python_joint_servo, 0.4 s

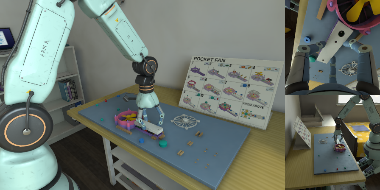R joints 9 11 122 2 36 -10, 369 -65 53, 0 -1 -100, 100 -1 0, 55, tips 0 -28 148, 33 21 147, -33 21 148. Torso joints 147. Base. Camera -111 -498 441, 67 64 -37, 67 -74 -6
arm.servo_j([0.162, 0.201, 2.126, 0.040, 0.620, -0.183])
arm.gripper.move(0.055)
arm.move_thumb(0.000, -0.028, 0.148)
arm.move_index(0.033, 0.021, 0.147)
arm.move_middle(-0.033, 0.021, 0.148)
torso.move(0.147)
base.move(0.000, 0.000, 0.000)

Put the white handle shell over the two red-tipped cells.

arm.servo_j([0.162, 0.208, 2.128, 0.041, 0.610, -0.183])
arm.gripper.move(0.040)
arm.move_thumb(0.000, -0.017, 0.144)
arm.move_index(0.031, 0.013, 0.146)
arm.move_middle(-0.031, 0.013, 0.147)
